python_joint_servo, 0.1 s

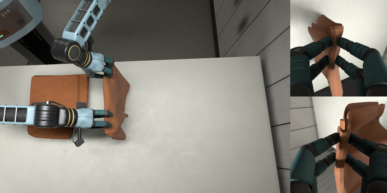R joints 92 5 -76 56 -91 55 -6, 652 116 295, 42 62 -66, -38 -55 -75, 4, tips 19 -3 129, 19 17 129, -19 12 128, -19 -9 128. L joints 121 40 -102 102 -90 104 113, 500 219 296, 25 36 -90, 51 74 44, 3, tips 18 4 129, 19 -15 130, -19 -20 129, -19 -2 128. Torso joints 648. Base. Camera 820 158 1188, -18 12 -98, 59 81 0
right.servo_j([1.614, 0.084, -1.319, 0.969, -1.590, 0.961, -0.113])
right.gripper.move(0.004)
right.move_thumb(0.019, -0.003, 0.129)
right.move_index(0.019, 0.017, 0.129)
right.move_middle(-0.019, 0.012, 0.128)
right.move_ring(-0.019, -0.009, 0.128)
left.servo_j([2.106, 0.692, -1.781, 1.781, -1.563, 1.812, 1.968])
left.gripper.move(0.003)
left.move_thumb(0.018, 0.004, 0.129)
left.move_index(0.019, -0.015, 0.130)
left.move_middle(-0.019, -0.020, 0.129)
left.move_ring(-0.019, -0.002, 0.128)
torso.move(0.648)
base.move(0.000, 0.000, 0.000)

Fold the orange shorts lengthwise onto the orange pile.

right.servo_j([1.614, 0.086, -1.318, 0.972, -1.591, 0.960, -0.115])
right.gripper.move(0.000)
right.move_thumb(0.018, 0.019, 0.115)
right.move_index(0.019, -0.015, 0.112)
right.move_middle(-0.019, -0.014, 0.112)
right.move_ring(-0.019, 0.015, 0.112)
left.servo_j([2.107, 0.692, -1.781, 1.783, -1.563, 1.814, 1.971])
left.gripper.move(0.000)
left.move_thumb(0.019, -0.015, 0.116)
left.move_index(0.019, 0.018, 0.109)
left.move_middle(-0.019, 0.009, 0.115)
left.move_ring(-0.019, -0.030, 0.105)
